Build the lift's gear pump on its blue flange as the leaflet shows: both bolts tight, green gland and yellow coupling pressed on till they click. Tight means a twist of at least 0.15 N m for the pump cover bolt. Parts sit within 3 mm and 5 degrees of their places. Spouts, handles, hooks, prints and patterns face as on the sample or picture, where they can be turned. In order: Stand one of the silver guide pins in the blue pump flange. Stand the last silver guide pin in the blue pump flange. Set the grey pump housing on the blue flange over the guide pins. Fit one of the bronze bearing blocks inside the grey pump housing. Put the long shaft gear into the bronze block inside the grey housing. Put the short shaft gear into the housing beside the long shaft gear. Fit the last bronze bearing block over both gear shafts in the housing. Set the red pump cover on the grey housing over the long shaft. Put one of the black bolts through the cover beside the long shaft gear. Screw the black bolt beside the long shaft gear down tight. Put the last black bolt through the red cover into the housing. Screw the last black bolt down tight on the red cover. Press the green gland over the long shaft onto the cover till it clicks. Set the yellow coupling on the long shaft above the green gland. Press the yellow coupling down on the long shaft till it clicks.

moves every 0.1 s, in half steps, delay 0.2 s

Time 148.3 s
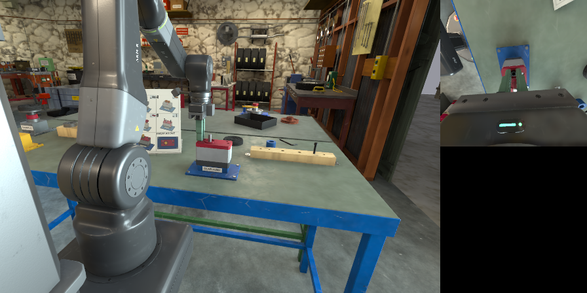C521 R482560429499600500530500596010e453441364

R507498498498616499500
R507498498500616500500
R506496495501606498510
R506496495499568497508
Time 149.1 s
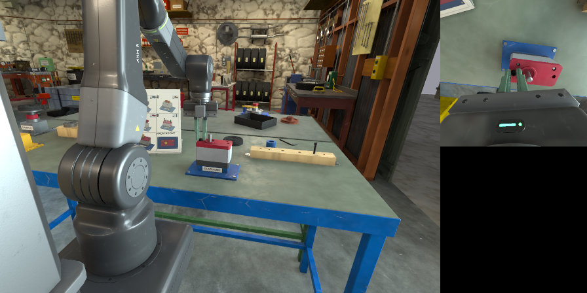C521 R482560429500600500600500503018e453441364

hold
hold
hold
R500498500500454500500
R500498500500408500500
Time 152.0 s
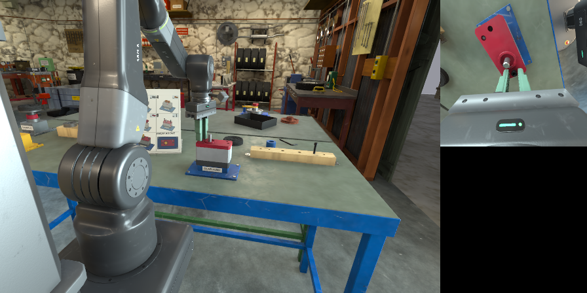C521 R483559429500600500448500414018e453441364

hold
hold
hold
R502498501503508499500
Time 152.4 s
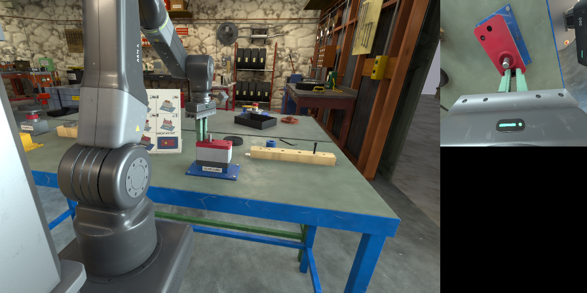C521 R483560428500600499448499415010e453441365

R502498501501546498500
R502498501500588500500
R502498501500608500500
R501498503501614498500
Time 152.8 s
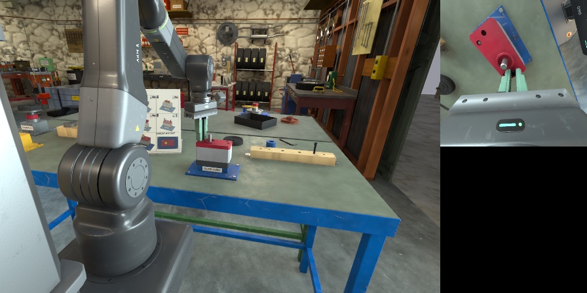C521 R483560428500600500430500428010e453441364

R501498503501614498500
R503498503501614498500
R503498503503614499500
R505498504503614499500
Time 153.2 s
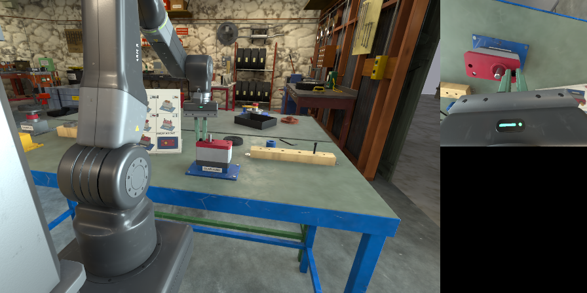C521 R482560428500600499400500502010e453441364

R506498502501614498500
R506498502501614498500
R508498502501612498500
R508498501501612498500
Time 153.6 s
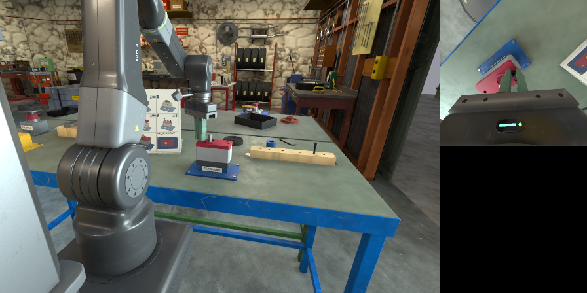C521 R482560428500600500434500575010e453441364

R508498501501614498500
R509498499501616498500
R507498498501616498500
R505498497499616497500
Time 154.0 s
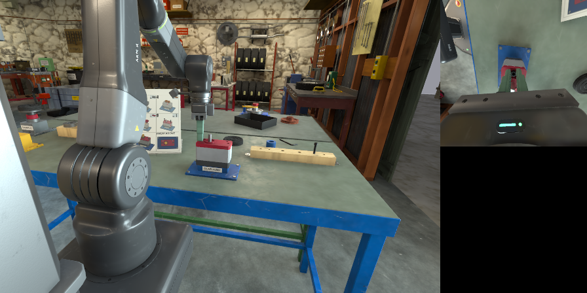C521 R482560429499600500509500600011e453441364

R504498499500616500500
R502498501500614500500
R501498503501614498500
R503498505501608498500
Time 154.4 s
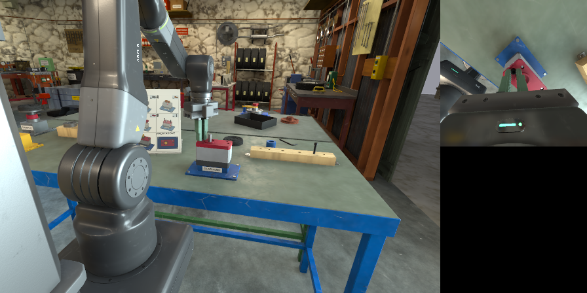C521 R483560428499600500580501560011e453441364

R503498503503570499500
hold
R504498501500506500500
hold
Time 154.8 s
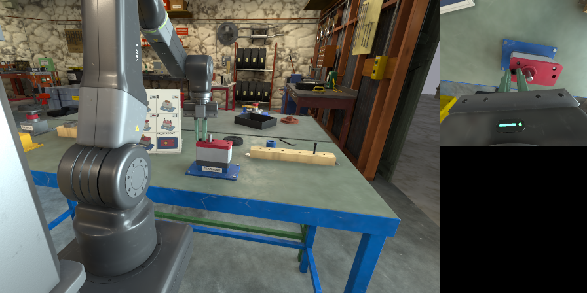C521 R482560428500600500600500504012e453441364

hold
R504498501503502499510
R504498501503502499506
hold
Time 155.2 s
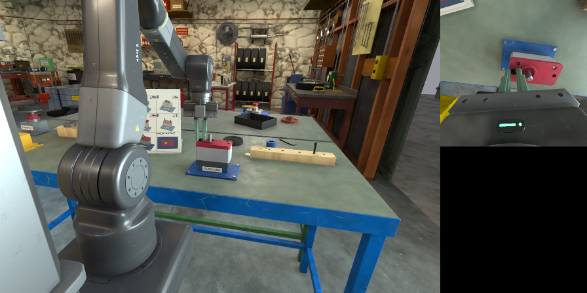C521 R482560428500600499600500503012e453441364

hold
R502494501
R500476500
R503452499500498500500
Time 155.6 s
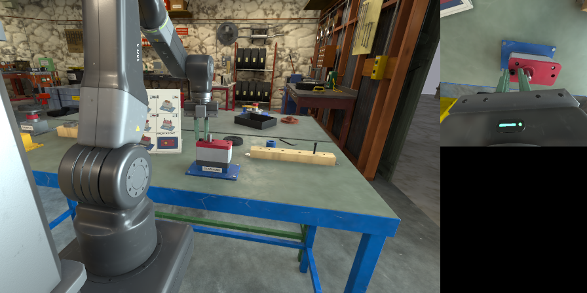C521 R483560429500600500600500502018e453441364

R515426500500490500500
R530418505500478500500
R555446511500458500500
R579484517498440499503
